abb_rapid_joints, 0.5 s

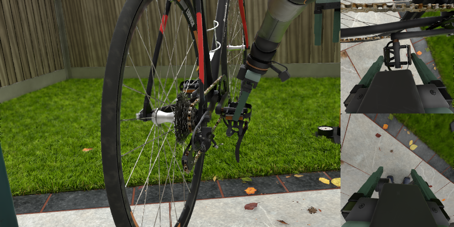R joints 78 1 -79 83 -103 99 -100, 407 58 594, 0 0 -100, 0 -100 0, 80. L joints 48 71 -80 102 45 -53 90, 439 411 423, 37 15 -92, 64 -75 14, 80. Torso joints 13. Camera -360 1108 736, 83 -48 -28, -52 -85 -7
T_ROB_R: MoveAbsJ [77.9,0.9,-79.0,83.3,-103.4,99.0,-99.9], vmax, fine, tool0;
T_ROB_R: g_MoveTo 80.0;
T_ROB_L: MoveAbsJ [47.8,71.2,-80.3,101.9,44.6,-52.6,89.8], vmax, fine, tool0;
T_ROB_L: g_MoveTo 79.6;
Set_torso [13.0];

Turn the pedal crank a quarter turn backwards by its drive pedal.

T_ROB_L: MoveAbsJ [47.5,70.6,-80.3,101.0,44.4,-52.2,89.7], vmax, fine, tool0;
T_ROB_L: g_MoveTo 73.6;
